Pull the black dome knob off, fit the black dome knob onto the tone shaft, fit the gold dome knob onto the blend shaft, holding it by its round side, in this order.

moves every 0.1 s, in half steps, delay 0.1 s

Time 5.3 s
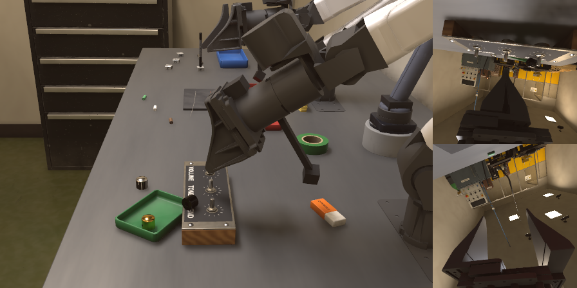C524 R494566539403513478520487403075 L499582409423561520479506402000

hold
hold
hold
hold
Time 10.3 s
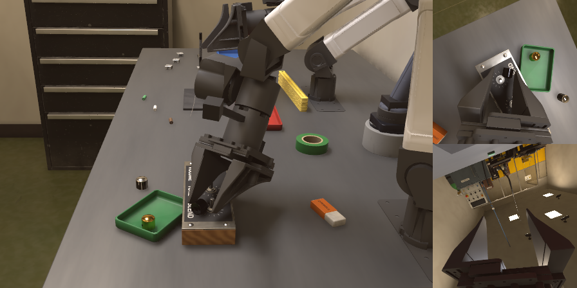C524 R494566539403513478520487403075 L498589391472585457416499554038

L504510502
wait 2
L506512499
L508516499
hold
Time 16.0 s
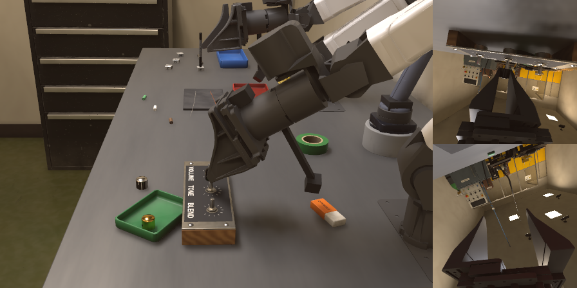C524 R494566539403513478520487403075 L500585410422559521478506403018

hold
L517522492497498490500
L514514485497496494500
L520520484497496490500
L526528485496496485500
L530534487496496483500
L534540488496498481500
L534540486
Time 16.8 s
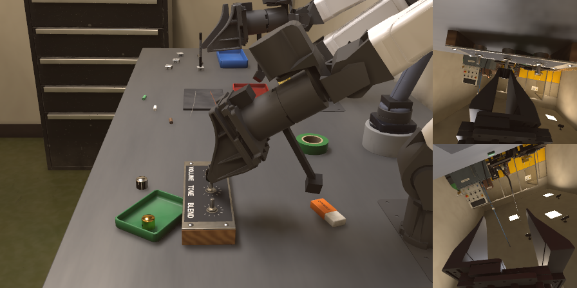C524 R494566539403513478520487403075 L501585409422559521479506402018

L534540488494498481500
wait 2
L517524494495498489500
L502512502496500496500
L504516500495500493500
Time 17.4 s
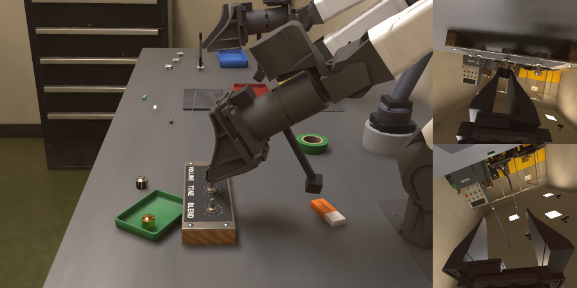C524 R494566539403513478520487403075 L500585410422559521478506403018

L510524499495500489500
L518526498495500487500
L523528496496500485500
hold
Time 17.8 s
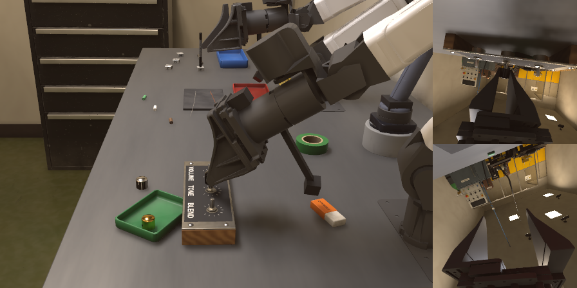C524 R494566539403513478520487403075 L500587410423560520479504402018

L523526496
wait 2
L531536493498500484500
L538548488500498482500
L542556489498500480500
L550564487497500473500
L568580485494498465500
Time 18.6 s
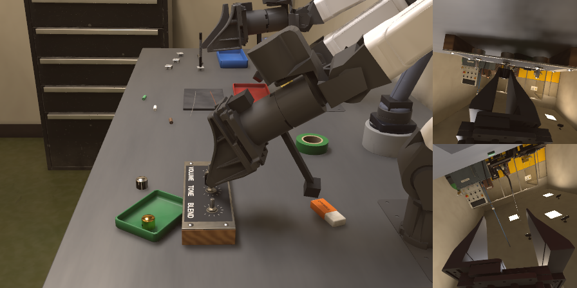C524 R494566539403513478520487403075 L500588409422559520479505402018

L587598481491498455500
L599606479490498449500
L609610478488500444500
L611610476488500442500
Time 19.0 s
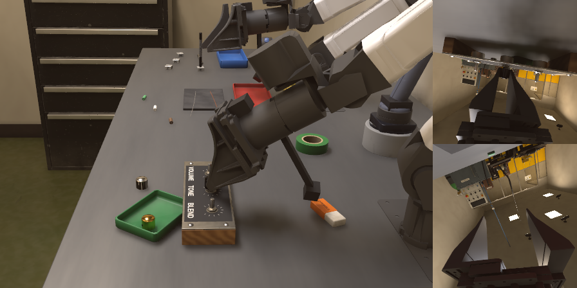C524 R494566539403513478520487403075 L500588409422559520479506402018

L609608476488498444500
L595590482491500453500
L576574484492500461500
L559556490493500469500
L539538490496500479500
L517514494499500492500
L498494500502500502500
L494490499502500504500
hold
L494490497
hold
L494490497500500504510
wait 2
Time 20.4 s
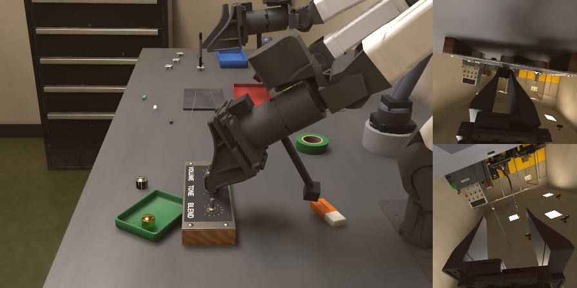C524 R494566539403513478520487403075 L500588409422559521479507403028

hold
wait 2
L492478497500498502500
L489464491500496498500
L467454474499492490500
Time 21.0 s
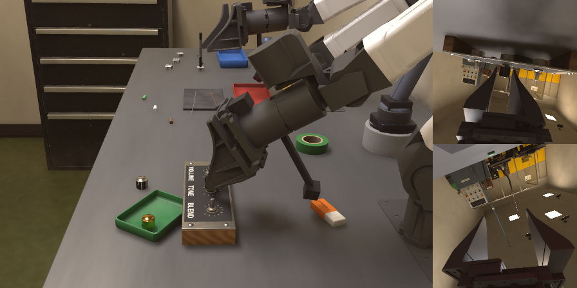C524 R494566539403513478520487403075 L499586409422559520480507402028

L447456456496486479500
L428474442495480473500
L422496437495478471500
L432518440497480473500
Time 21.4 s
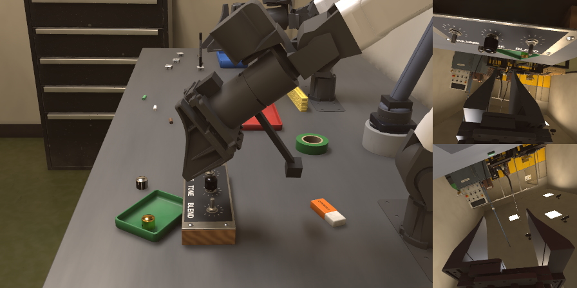C524 R494566539403513478520487403075 L488580400428569511491506401028

L443528447496482477500
L460528461498486484500
L473524475499488488500
L485518486
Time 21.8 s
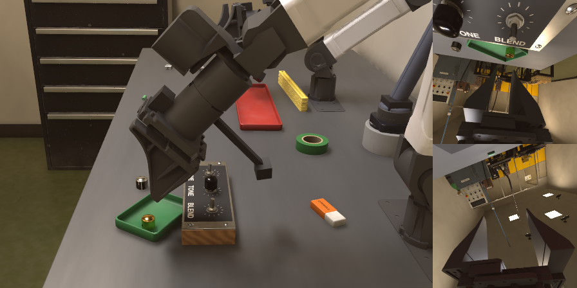C524 R494566539403513478520487403075 L481585393436577504501506400028

hold
L494504495
hold
hold
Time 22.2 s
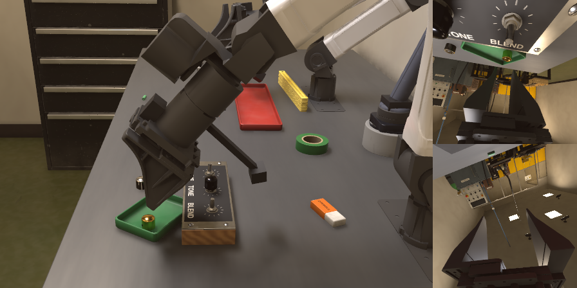C524 R494566539403513478520487403075 L480586393437577503502506400028

hold
L488510497500500500500
L480520498500502502500
L482530500500504502500
L488534499500502500500
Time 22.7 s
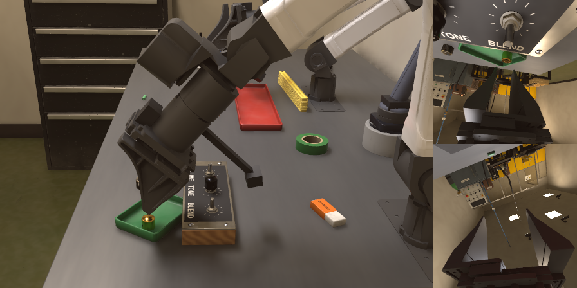C524 R494566539403513478520487403075 L478589393437577504501506400028

L494534497
L498532498
L500524500
L500516498
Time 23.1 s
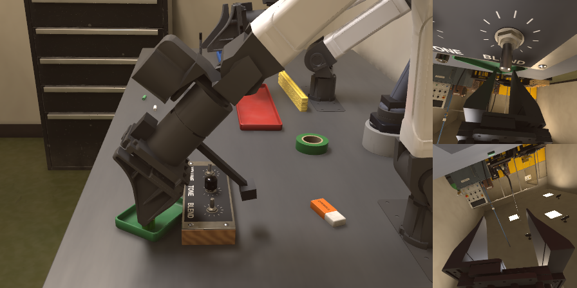C524 R494566539403513478520487403075 L477594393437577504500506400028

L500510496
hold
hold
L502508500500500500472
hold
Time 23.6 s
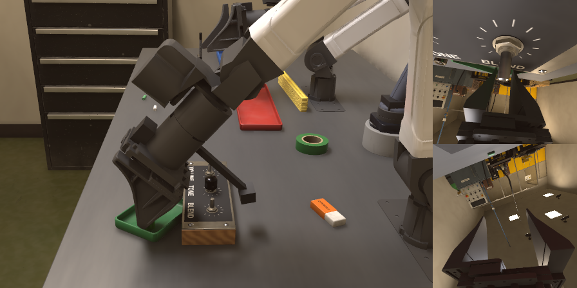C524 R494566539403513478520487403075 L477594393436577504500506400027

L502506496500500498500
hold
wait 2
L502484500500500500500
L506460503
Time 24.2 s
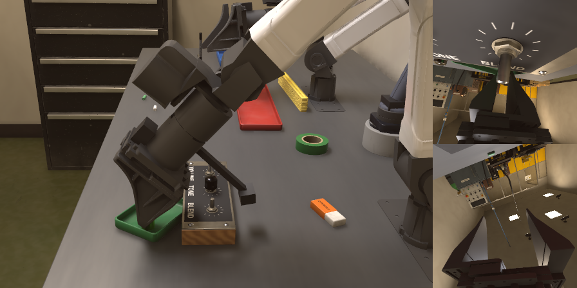C524 R494566539403513478520487403075 L477594393436577504500506400018

L527432507500502502500
L551414512500506504500
L577422517500506504500
L595446517
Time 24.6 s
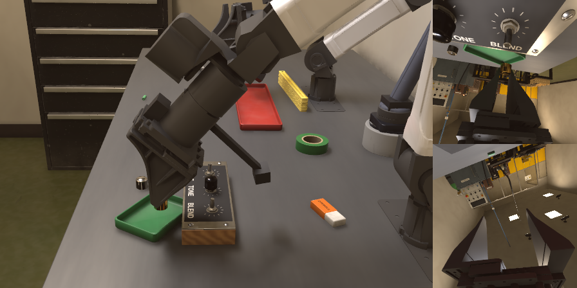C524 R494566539403513478520487403075 L483584394436577505499506400018

L595482511
L580506505
L550516502
L528514501
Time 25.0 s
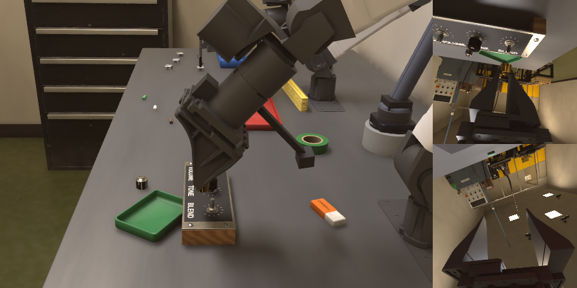C524 R494566539403513478520487403075 L498581396436577506497506400018

L512510499500500502500
hold
hold
hold
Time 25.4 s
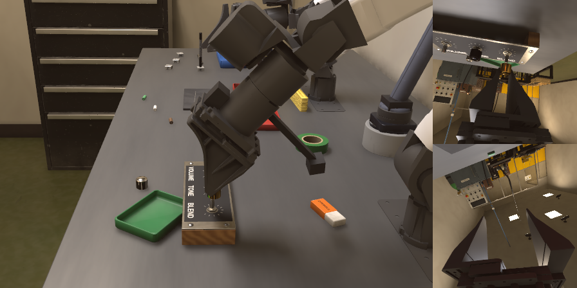C524 R494566539403513478520487403075 L500583396436577506497506400018

hold
L498504502
L498510502498500500500
L498510500
L496508500498500498500
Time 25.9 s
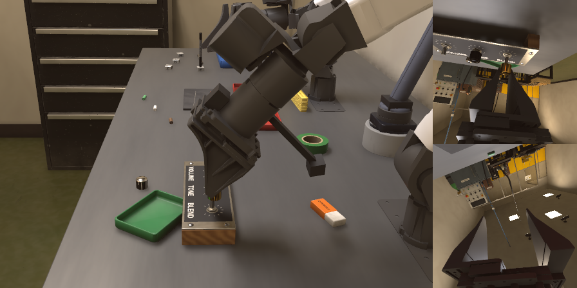C524 R494566539403513478520487403075 L500584396437577506497505400018

L500512500498500496500
L506518499499500492500
L508520499
L510522501499500490500
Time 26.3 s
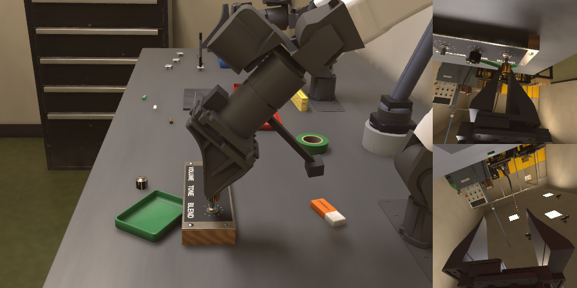C524 R494566539403513478520487403075 L499584396437578506497505400018

hold
hold
hold
L523520496501500490500
L531530495501498488500
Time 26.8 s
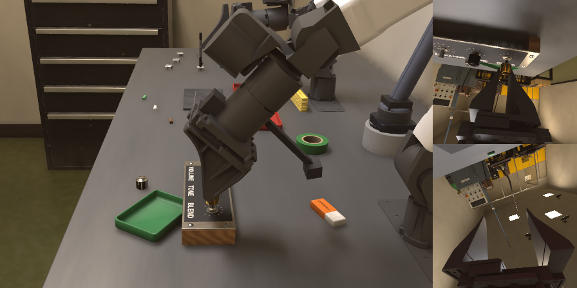C524 R494566539403513478520487403075 L499585396438578506498505400018

L534538498
L540544498500500482500
L555556498499500474500
L569568498500498466500
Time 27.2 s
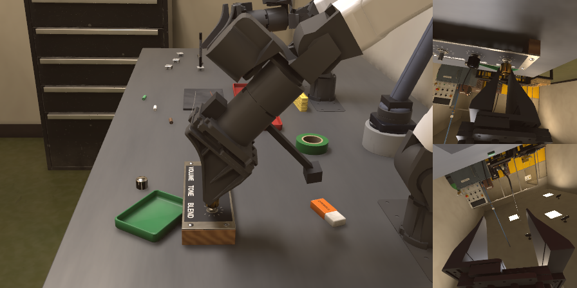C524 R494566539403513478520487403075 L500587396437578506497505400018

L579572497498498462500
L589574496499498458500
L589576496
L585570497498500460500
L560550501499500472500
L534526502500500484500
L512506499501498494500
L496492500502498504500
L494488501502500504500
L494488501
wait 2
L494488501502500504518
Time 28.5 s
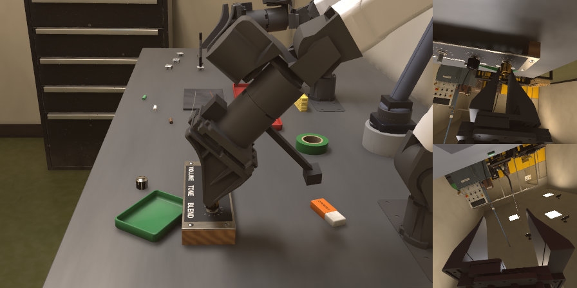C524 R494566539403513478520487403075 L499587396437577506498506400018

hold
hold
L494490501500500504500
hold
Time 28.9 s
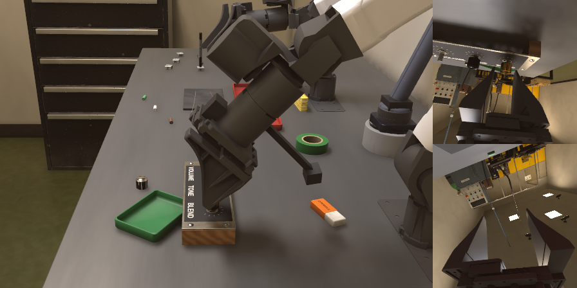C524 R494566539403513478520487403075 L499586396436577506497506400036

hold
L494494499
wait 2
L502478500
L512460499500500502500
L534438498
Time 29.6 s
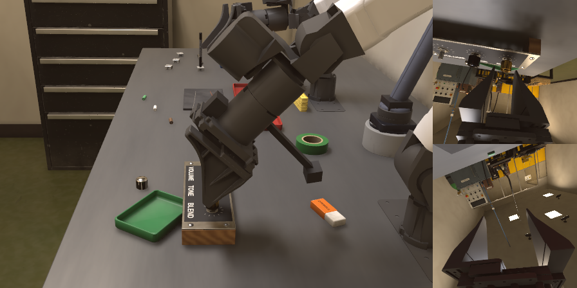C524 R494566539403513478520487403075 L500584396436576506498506400036

L553428498
L563432499500500500500
L556446500
L538468500
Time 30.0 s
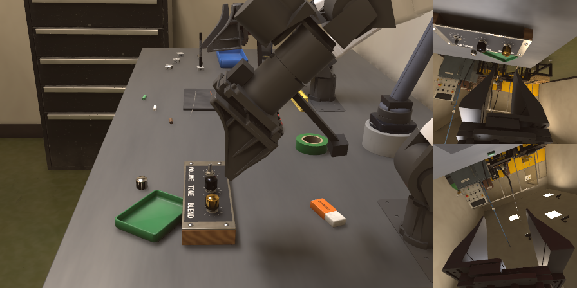C524 R494566539403513478520487403075 L509573396435576506497506400036

hold
hold
hold
hold
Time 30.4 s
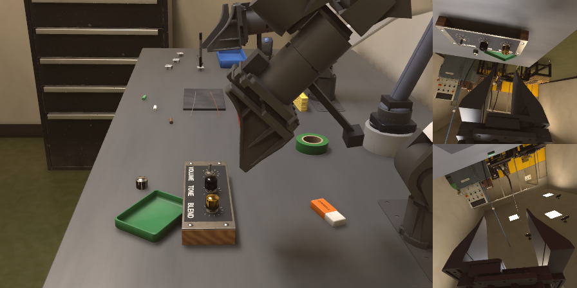C524 R494566539403513478520487403075 L511571395436576506498506400036

hold
hold
hold
hold
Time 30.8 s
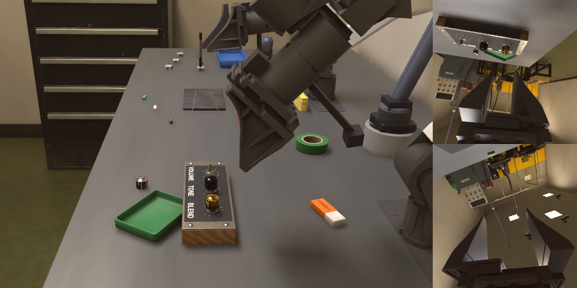C524 R494566539403513478520487403075 L511571395436576506498506400036

hold
hold
hold
hold
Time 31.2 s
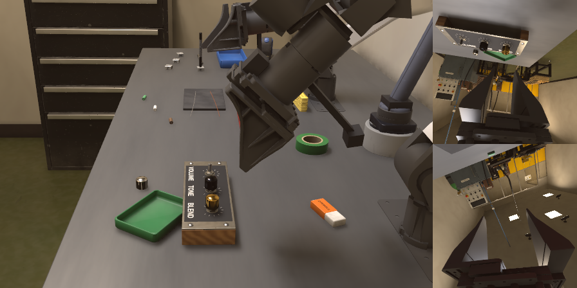C524 R494566539403513478520487403075 L511571395436576506498506400036

done
